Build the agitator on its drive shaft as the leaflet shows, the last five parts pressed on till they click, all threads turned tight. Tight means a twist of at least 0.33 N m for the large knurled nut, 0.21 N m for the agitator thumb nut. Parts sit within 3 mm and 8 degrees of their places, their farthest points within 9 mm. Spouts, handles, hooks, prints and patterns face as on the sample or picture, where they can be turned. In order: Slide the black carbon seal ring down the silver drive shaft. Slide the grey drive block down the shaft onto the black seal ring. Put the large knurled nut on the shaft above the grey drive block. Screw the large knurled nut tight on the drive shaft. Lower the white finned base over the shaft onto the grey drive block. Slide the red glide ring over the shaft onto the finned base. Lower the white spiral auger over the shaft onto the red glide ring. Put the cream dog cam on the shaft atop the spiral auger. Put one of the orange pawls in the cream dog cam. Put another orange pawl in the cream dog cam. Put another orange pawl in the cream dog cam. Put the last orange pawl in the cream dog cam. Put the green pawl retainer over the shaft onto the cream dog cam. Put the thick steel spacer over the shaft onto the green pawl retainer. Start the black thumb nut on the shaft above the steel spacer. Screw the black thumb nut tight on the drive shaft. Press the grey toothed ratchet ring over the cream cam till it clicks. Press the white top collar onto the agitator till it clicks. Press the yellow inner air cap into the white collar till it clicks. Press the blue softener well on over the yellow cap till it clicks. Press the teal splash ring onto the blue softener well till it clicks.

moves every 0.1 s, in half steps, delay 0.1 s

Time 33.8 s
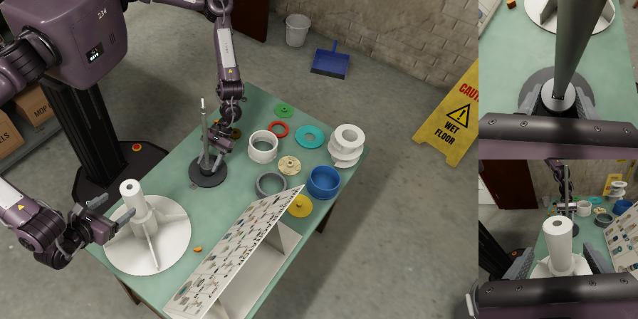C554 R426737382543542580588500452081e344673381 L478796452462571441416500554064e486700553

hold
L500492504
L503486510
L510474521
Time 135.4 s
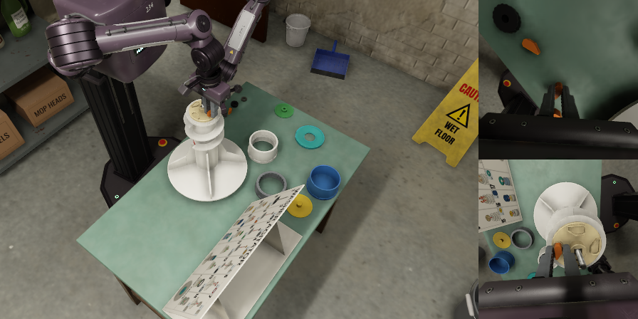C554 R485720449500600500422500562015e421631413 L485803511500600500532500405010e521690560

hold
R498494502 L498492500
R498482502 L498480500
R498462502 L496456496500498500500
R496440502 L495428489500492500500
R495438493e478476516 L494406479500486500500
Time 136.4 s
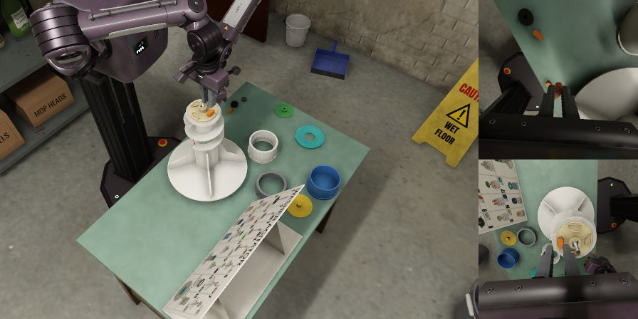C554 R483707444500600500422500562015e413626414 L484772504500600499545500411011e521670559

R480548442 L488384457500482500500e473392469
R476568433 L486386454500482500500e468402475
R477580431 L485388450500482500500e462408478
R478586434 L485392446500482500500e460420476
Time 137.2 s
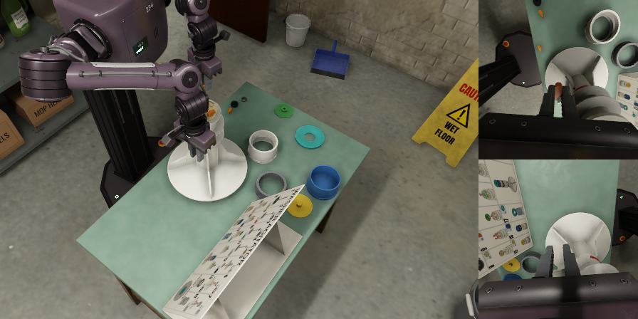C554 R474739415500600500422500562015e406647396 L478723481500600500568500427010e502632547

R478588434e485576464 L480426418500482502500e443460440
R478580436e486566475 L481450424500486500500
R482568442e486550483 L484472434500490500500
R486546454e489538489 L488496457498492500500
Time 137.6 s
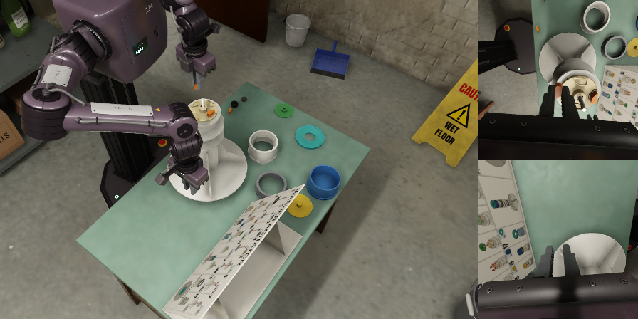C554 R469759400500600500422500562015e402661390 L474709463500600501576501436010e491626534

R491526471e495526493 L496516482
R495512487e496516496 L498526498
L500530504
R498500502500500500500 L500524504
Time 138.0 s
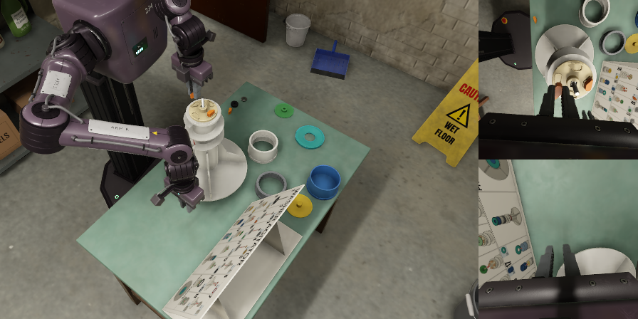C554 R468765394500600500422500562015e400665389 L473713458500600500578500438010e492628531

L498510502
hold
hold
hold
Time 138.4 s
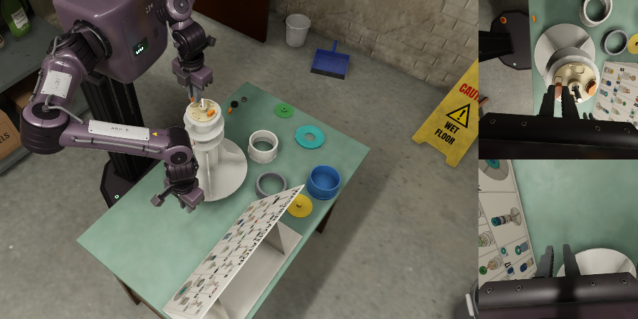C554 R467765394500600500422500562015e400665389 L473715458500600500578500438010e492629530

hold
hold
R502496504 L499498506
R501496506
hold
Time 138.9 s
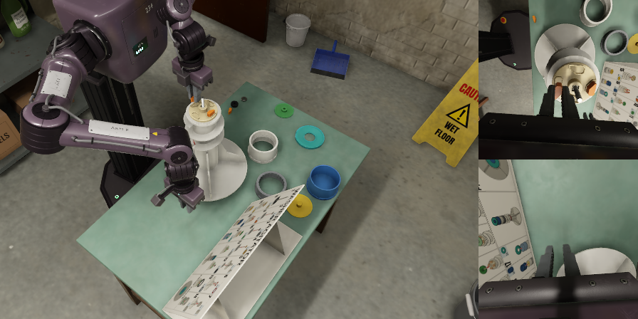C554 R468764394500600500422500562015e400665389 L473715458500600500578500438010e492629531

hold
L500500504
hold
R500498502 L500504502
L498510502
L498514502
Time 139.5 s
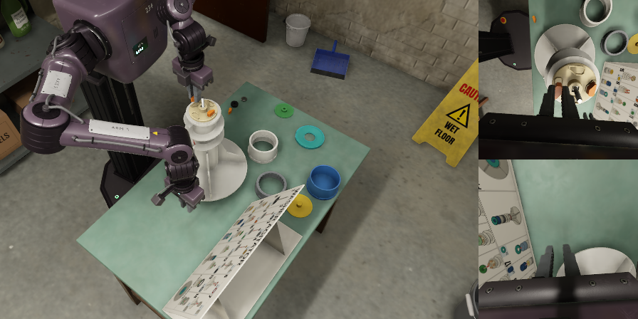C554 R468764394500600500422500562015e400665389 L473716458500600500578500438010e493630530

L500514504
L500512504
L500512504
L498510504
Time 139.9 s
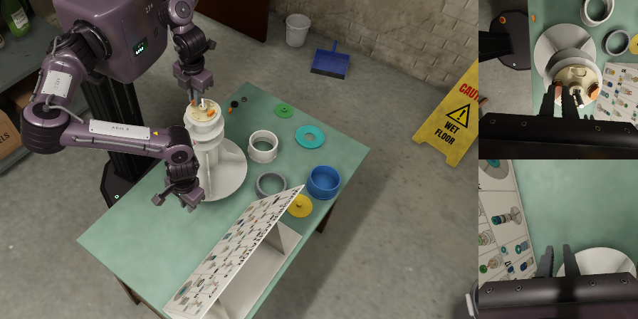C554 R468764394500600500422500562015e400665389 L473719458500600500578500438010e494631529

L498506504
hold
L500502502
hold
hold
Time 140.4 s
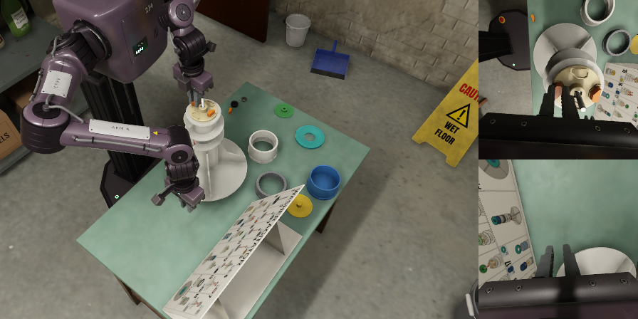C554 R468764394500600500422500562015e400665389 L473720458500600500578500438010e494631529

L500502504500500500510
L500502504500500500505
hold
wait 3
L500496502
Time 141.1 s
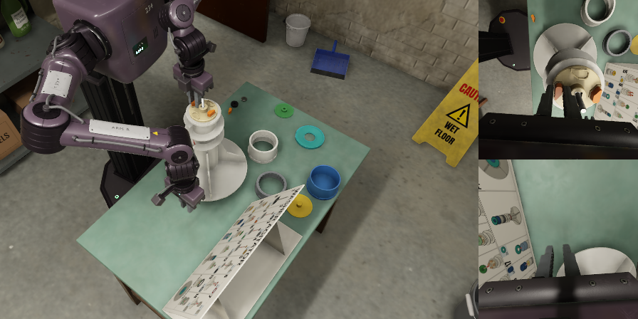C554 R468764394500600500422500562015e400665389 L473720458500600500578500438015e494631529

L500486502
L500470502
L500446504
L501432506500498500507
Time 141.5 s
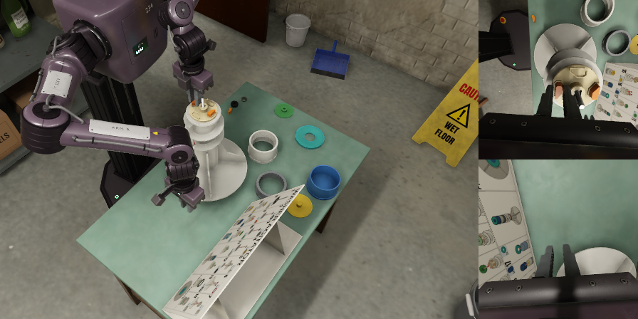C554 R468764394500600500422500562015e400665389 L473716458500600500578500438015e492629531

L512444519500496500500e475464530
L527466537500496500500e486470543
L541490556500492500500
L550514569500488500500
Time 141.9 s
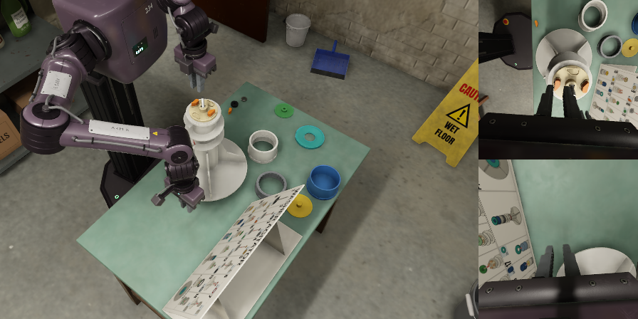C554 R468764394500600500422500562015e400665389 L477706463500600500580500440018e491623541

L557540580500486500500
L558556586500486500500
L552568585500486500500
L544578581500486498500e537534556
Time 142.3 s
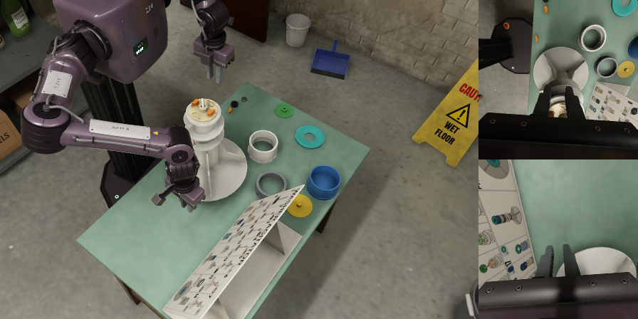C554 R468764394500600500422500562015e400665389 L490715481500600500586500449022e501629556

L537584574500484498500e538542548
L533590572500484500500e540554544
L529596569500486500500
L526598567500486500500
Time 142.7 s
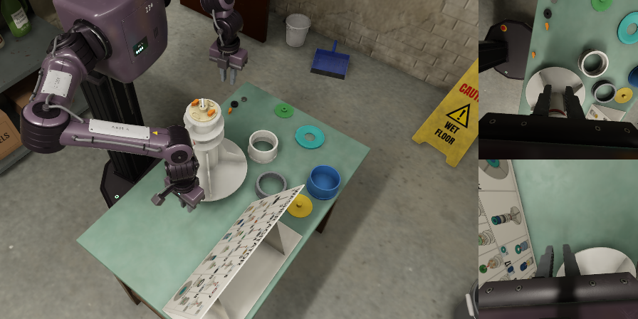C554 R468764394500600500422500562015e400665389 L499735497500600500591500459022e510640567

L518600564500484500500
L512602561500484500500
L508602559500484498500e527582533
L501604556500484498500e526602541
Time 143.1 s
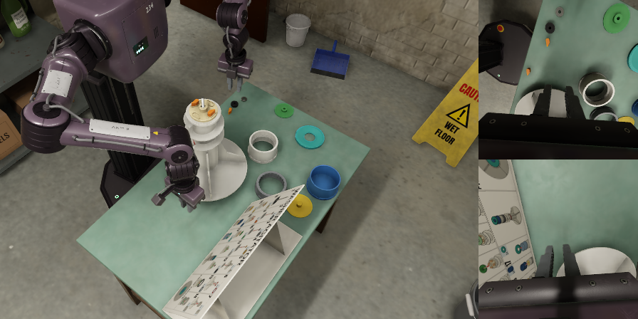C554 R468764394500600500422500562015e400665389 L503758510499600500596500471022e516655575

L495606556500486500500e516612544
L489606553500486500500e506608545
L483594547500486498500e499586534
Re506498501 L478578538500488498500e496558520
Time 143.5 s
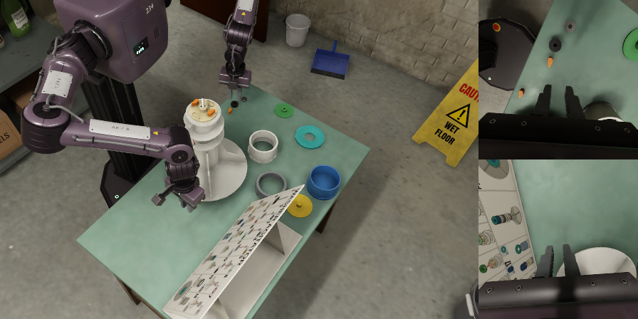C554 R468764394500600500422500562015e400665389 L501782522499600500598501482022e518677584

L480556524498492500500
L487532513498496500500e495526510
L493514507e497516506
L498504504500498500500
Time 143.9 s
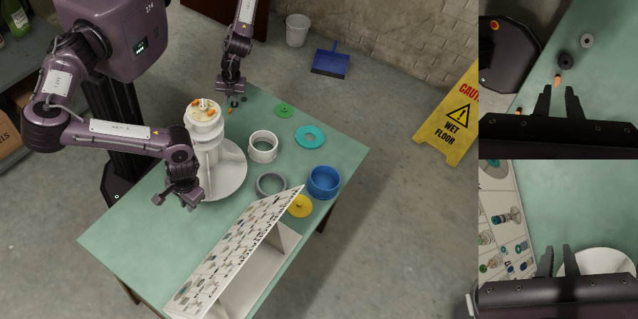C554 R468764394500600500422500562015e400665389 L498793527500600500599500487022e517684587

hold
hold
L498498500
hold
L498504502
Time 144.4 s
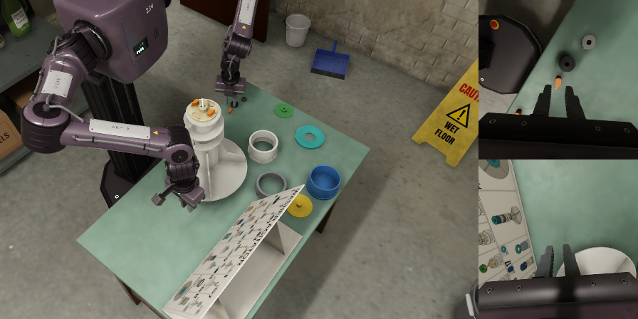C554 R468764394500600500422500562015e400666389 L498793527500600500599500488022e517684587

L500516502
L500530502
L498540502
L498536500
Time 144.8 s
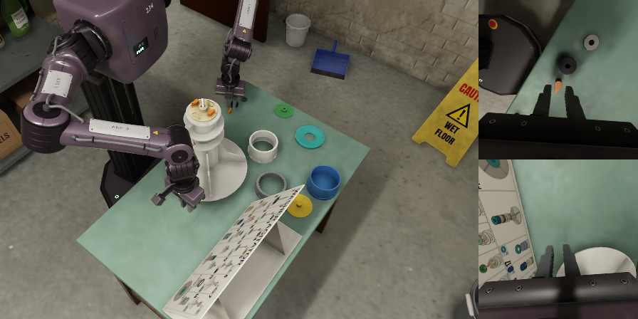C554 R468764394500600500422500562015e400666389 L498799527500600500599500488022e517687585

L498526500
L498514502500500500486e498516502
hold
L500500502
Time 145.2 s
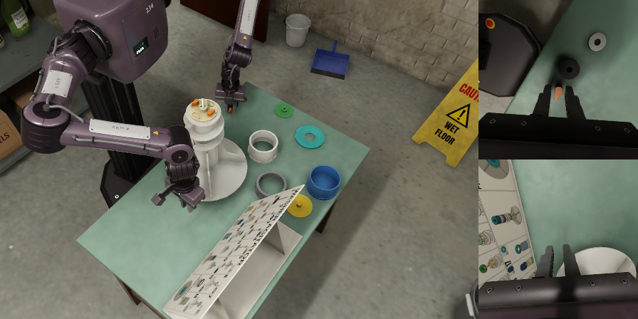C554 R468764394500600500422500562015e400665389 L498803527500600500599500488022e517690585

hold
hold
hold
L498492502500502500500
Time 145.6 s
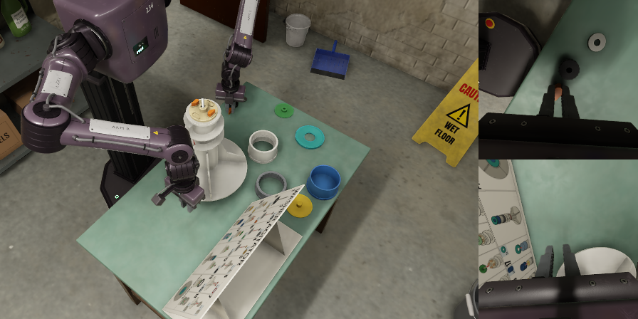C554 R468764394500600500422500562015e400665389 L498803527500600500599500488010e517690585

L500480500
L507460495500510498500
L517440486500526500500
L523418474500542500500
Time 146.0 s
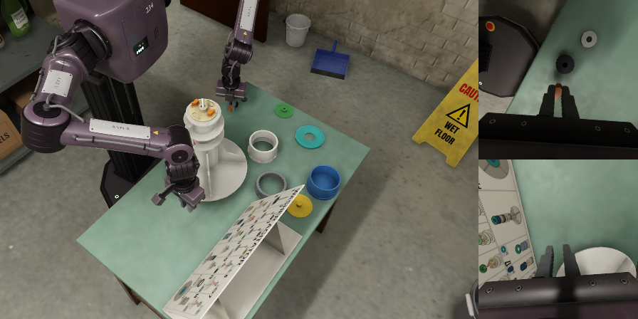C554 R468764394500600500422500562015e400665389 L500795525500600500597500478010e517686586

L526400464500552500500
L520392458500558500500e506440475
L515390453500560500500e505434466
L509388451500560500500e502430460
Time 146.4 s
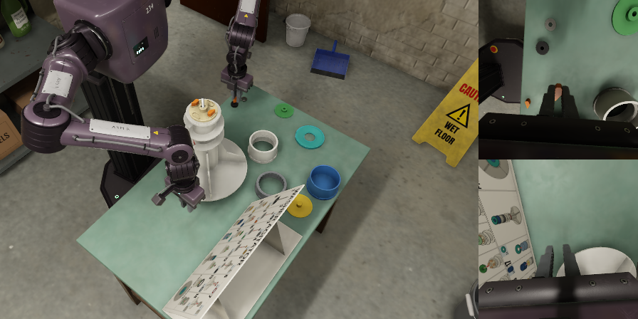C554 R468764394500600500422500562015e400666389 L505772516500600500579499439010e518672582

L501388448502560500500e498416454
L495392447502560500500e489406447
L491392443500560500500e481410450
L486396440500560500500e473412449
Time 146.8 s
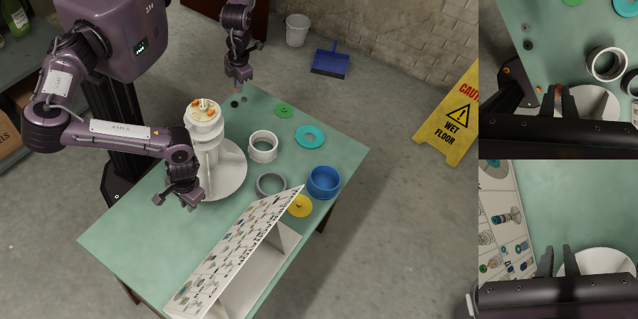C554 R468764394500600500422500562015e400665389 L504747503500600500543500410010e515653572

L482398438500560500500e467418447
L476402433500560500500e457418444
L471406429500560502500e451424441
L465412424500560502500e452438435
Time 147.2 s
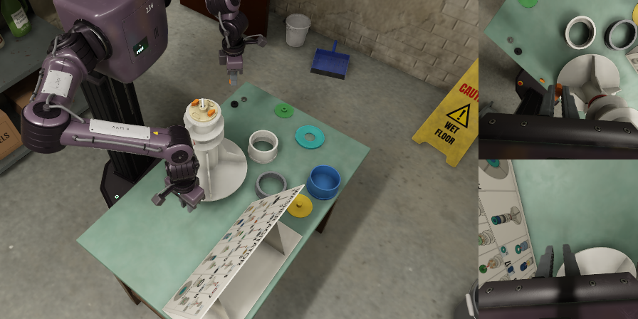C554 R468764394500600500422500562015e400665389 L499725488500600500497500400010e506634560

L460420420500560500500e446444431
L454436417500558500500e437448426
L450452415500556500500e415444425
L453468423498548500500e402444436
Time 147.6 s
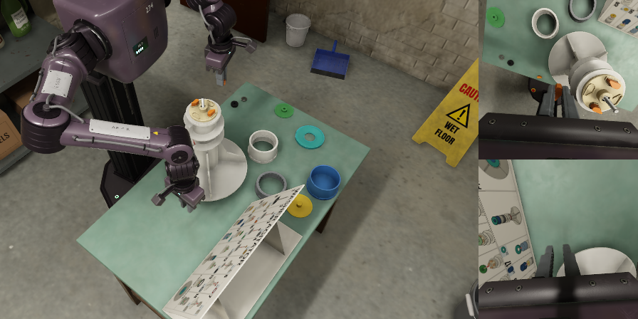C554 R468765394500600500422500562015e400665389 L489710469500600501454501411010e490621544

L463484442498536500500e416462452
L477502468500522502500e453486465
L491520489500510502500
L500530500
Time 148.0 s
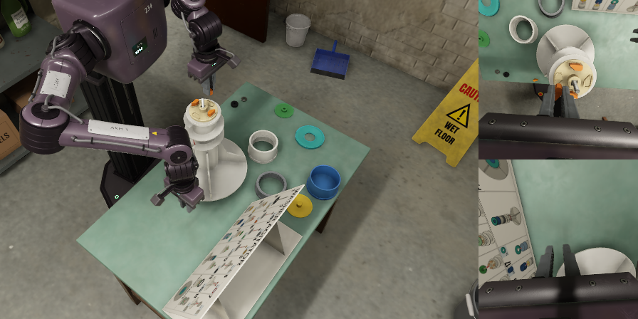C554 R468764394500600500422500562015e400665389 L483710460500600501438501422010e478616537

L500530502498500500500
L498520502
hold
hold
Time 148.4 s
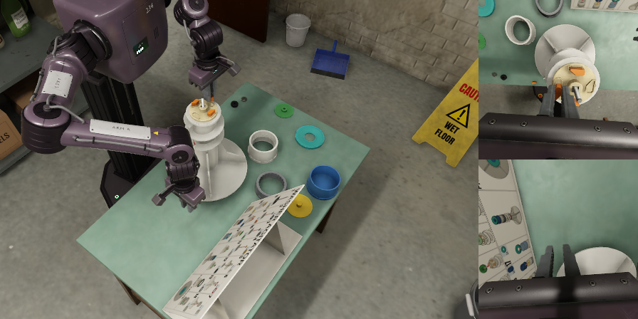C554 R468764394500600500422500562015e400665389 L483715459500600500437500422010e480618535

hold
hold
L502506504
L502514502
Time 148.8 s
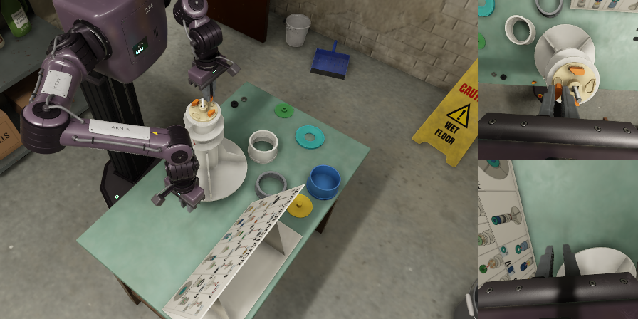C554 R468764394500600500422500562015e400665389 L484716460500600500438500422010e480618535

L500518502
L498516502
L498514504
L500510504
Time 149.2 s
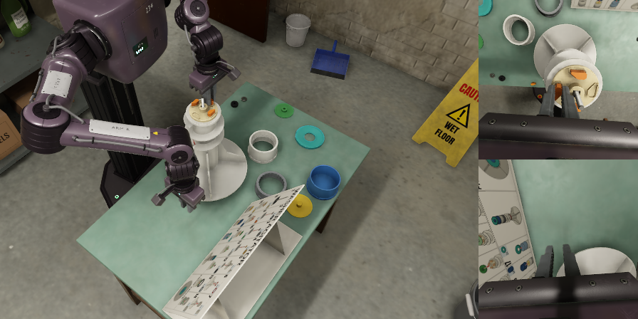C554 R468764394500600500422500562015e400665389 L484719459500600500438500422010e481619534

L500506504
hold
hold
L500500504500498500505
hold
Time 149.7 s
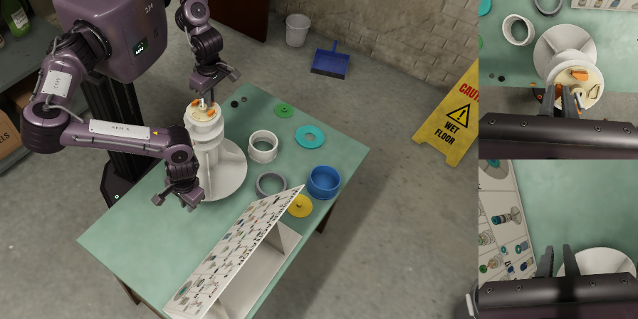C554 R468764394500600500422500562015e400665389 L484720459500600500438500422010e482620534

hold
hold
hold
hold
L498492502
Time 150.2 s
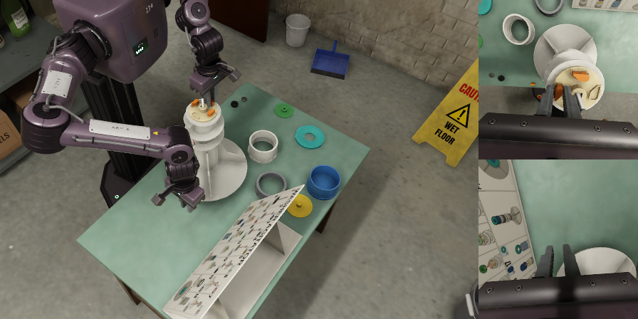C554 R468764394500600500422500562015e400665389 L484720459500600500438500421015e482620534

L498480502
L498462502
L500440502
L501436512500496500507
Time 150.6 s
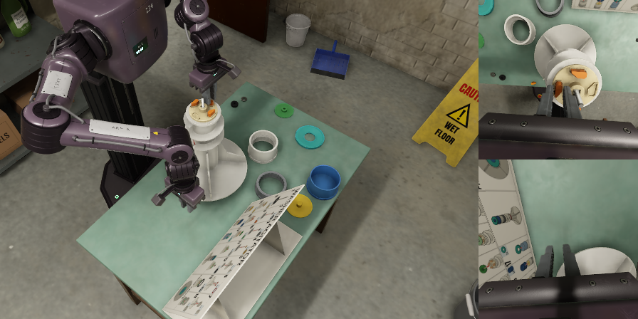C554 R468764394500600500422500562015e400665389 L484714459500600500438500421015e479617536

L505450527500488500500
L508474539500482500500
L512496545500478500500
L513520555500468500500
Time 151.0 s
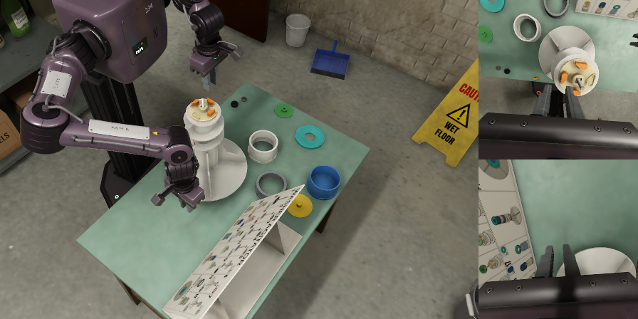C554 R468764394500600500422500562015e400665389 L485706465500600500447500415022e479615544

L512542567500458500500
L511562575500450500500
L509580575500444500500
L503592571500440500500
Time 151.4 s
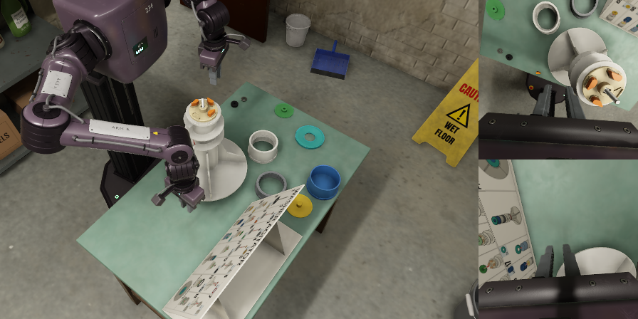C554 R468764394500600500422500562015e400665389 L488717480500600500478500402022e490619554

L498598562500440500500
L495600556500440500500e548542499
L491602551500440500500e545546490
L487604547500440500500e546554480
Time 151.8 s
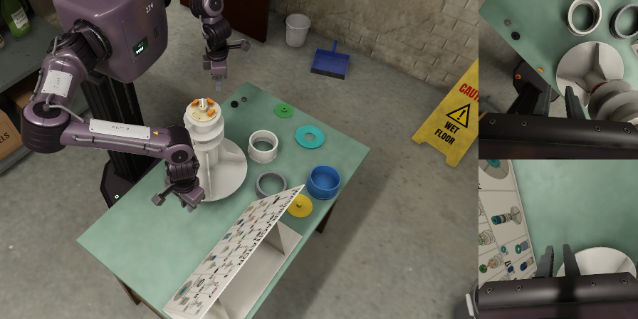C554 R468764394500600500422500562015e400665389 L488739493500600500524500403022e501629555

L484606543500440500500e547562472
L480608538498440500500e547576468
L477608532498440500500e555602475
L471606529500440500500e559634488
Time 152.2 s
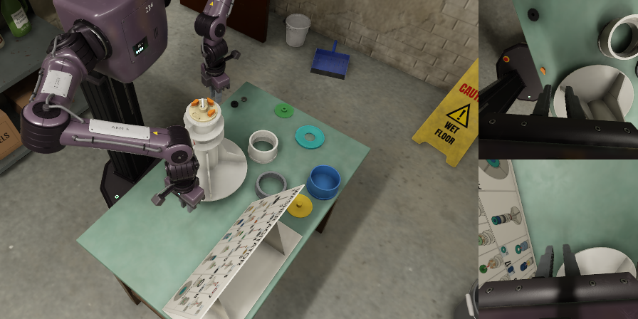C554 R468764394500600500422500562015e400665389 L484763501500600500565500424022e512647549

L467604525500440498500e551644495
L464596519500446498500e529618487
L464580515498454500500e508584475
L469558509498466500500e504562484
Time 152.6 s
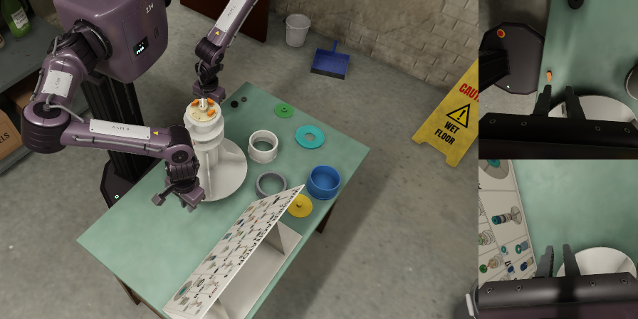C554 R468764394500600500422500562015e400665389 L477786506500600500591500459022e519672546

L480536504500478500500e503550494
L488520503500488500500e500530498
Le502512502
hold
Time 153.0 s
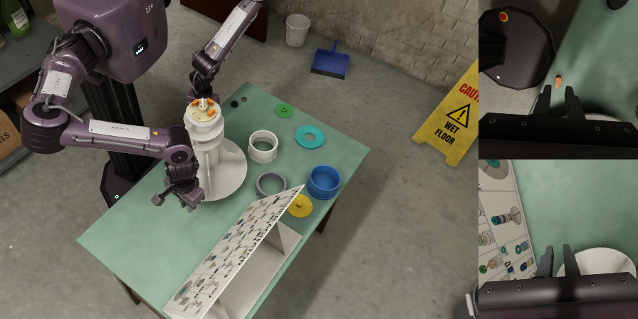C554 R468764394500600500422500562015e400665389 L473793507500600500596500473022e519680545

hold
hold
hold
hold
L500498500
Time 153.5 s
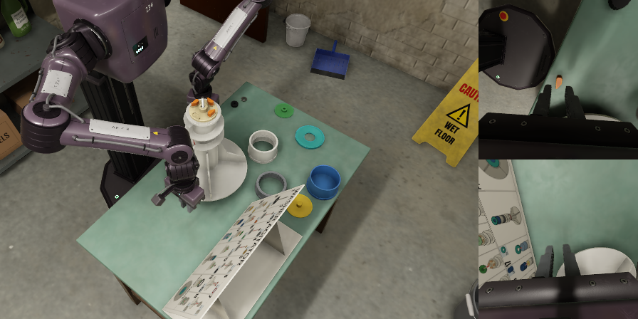C554 R468764394500600500422500562015e400665389 L473793507500600500596500473022e519680545

hold
hold
hold
L500512502
L500524502e501528506
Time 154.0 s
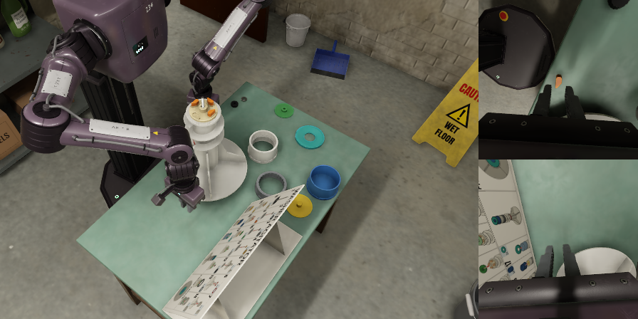C554 R468764394500600500422500562015e400665389 L474793506500600500596500473022e519680545

L500534502e501546514
L500538504e499542510
L500532502e499530506
L500522502500500500486e499524508
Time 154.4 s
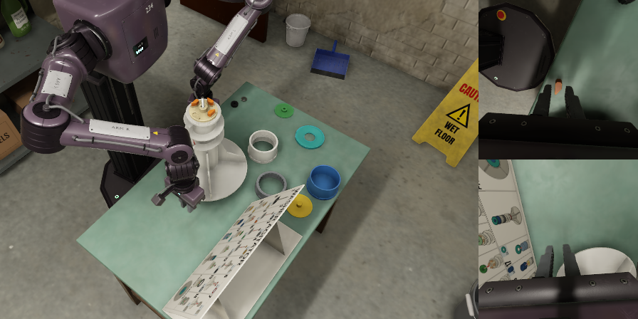C554 R468764394500600500422500562015e400665389 L474801507500600500596500473022e519689546

L500510502e499514506
hold
hold
hold
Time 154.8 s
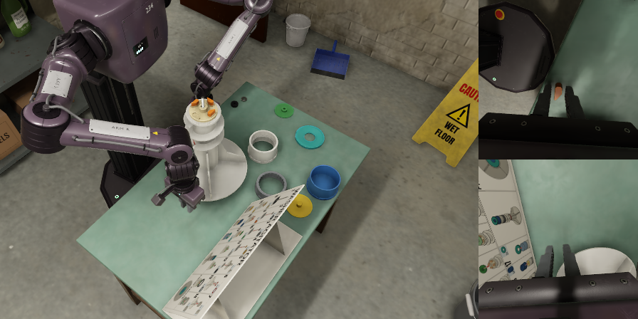C554 R468764394500600500422500562015e400665389 L474803506500600500596500473015e519691547

hold
L500498502
L498488502500500500497
L496472502
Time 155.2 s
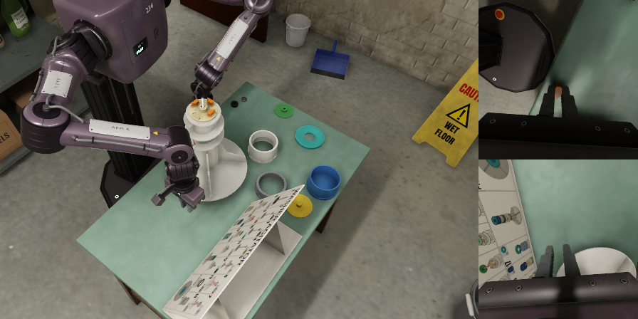C554 R468764394500600500422500562015e400665389 L474802507500600500596500473010e519690547

L488450503498506500500
L478428504498510500500
L468410497500504500500
L463398488502496500500
